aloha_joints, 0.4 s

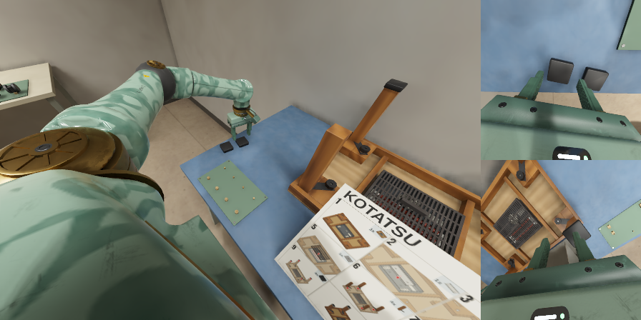R joints 121 62 -83 92 137 -129 106, 551 -391 356, 20 -4 -98, -49 -87 -6, 45. L joints 97 59 -106 70 117 -80 -72, 556 476 53, 1 0 -100, -97 26 0, 65. Torso joints 218. Base. Head 48 50. Camera 172 57 547, 43 48 -77, 74 -67 0
[1.690, 1.036, -1.849, 1.225, 2.043, -1.404, -1.250, 0.59, 2.112, 1.078, -1.454, 1.612, 2.394, -2.249, 1.855, 0.41, 0.218, 0.000, 0.000, 0.000, 0.836, 0.871]

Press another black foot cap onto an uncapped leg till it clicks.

[1.633, 1.001, -1.841, 1.174, 2.025, -1.349, -1.283, 0.59, 2.112, 1.078, -1.454, 1.612, 2.394, -2.249, 1.855, 0.41, 0.218, 0.000, 0.000, 0.000, 0.836, 0.871]
